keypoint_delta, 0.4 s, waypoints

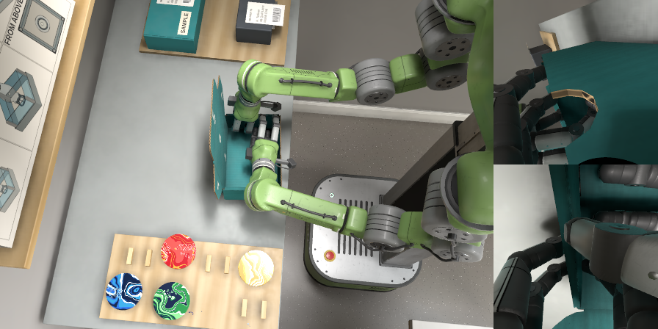R -20 1254 587, -16 99 1, -6 0 -100, 3, tips 18 -8 145, 18 11 142, -18 12 144, -18 -7 145. L 46 1235 559, 3 40 91, -28 88 -38, 44, tips 18 21 147, 18 -39 149, -18 -30 148, -18 21 146. Base. Camera 1287, 0 94 34, 100 0 0

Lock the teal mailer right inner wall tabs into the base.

R499500500501499495502499504t500508496i500490495m500492498r500510495 L503509501507491503498523492t500499500i500541488m500519496r500500500 B500500500
